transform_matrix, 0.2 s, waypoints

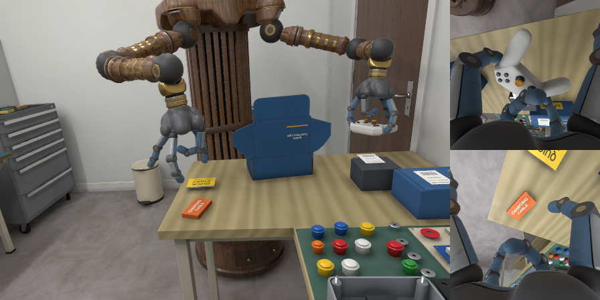R 742 -464 144, 10 10 -99, 70 70 14, 102, tips 0 -148 155, 75 0 179, 0 -26 113, -74 0 179. L 731 256 147, 3 -16 -99, -12 98 -16, 104, tips 0 149 154, 72 1 180, 0 25 113, -72 0 180. Base. Camera 1510 -674 440, -88 36 -31, 40 91 -8
right matrix: -0.703 0.705 0.100 0.742 0.712 0.696 0.098 -0.464 -0.001 0.140 -0.990 0.144; gripper: 0.102; thumb: 0.000 -0.148 0.155; index: 0.075 0.000 0.179; middle: 0.000 -0.026 0.113; ring: -0.074 0.000 0.179
left matrix: -0.993 -0.119 0.025 0.731 -0.121 0.980 -0.160 0.256 -0.006 -0.161 -0.987 0.147; gripper: 0.104; thumb: 0.000 0.149 0.154; index: 0.072 0.001 0.180; middle: 0.000 0.025 0.113; ring: -0.072 0.000 0.180
base: 0.000 0.000 0.000

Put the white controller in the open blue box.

right thumb: 0.000 -0.149 0.154; middle: 0.000 -0.027 0.112; ring: -0.075 0.000 0.179
left matrix: -0.961 -0.270 0.052 0.726 -0.275 0.948 -0.161 0.241 -0.006 -0.169 -0.986 0.148; thumb: 0.000 0.148 0.154; index: 0.057 0.001 0.179; ring: -0.057 0.000 0.179
